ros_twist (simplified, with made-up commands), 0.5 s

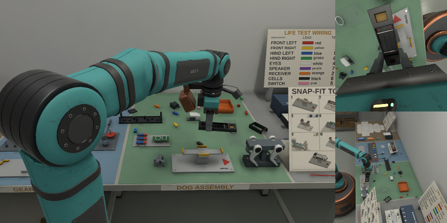R 564 -174 143, 0 -1 -100, -99 -14 0, 41. Camera -208 -238 616, 84 24 -48, 27 -96 0

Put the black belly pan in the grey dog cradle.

twist: {linear: {x: -0.093, y: 0.062, z: -0.078}, angular: {x: 0.00, y: -0.01, z: 0.22}}
gripper: {position: 0.036}
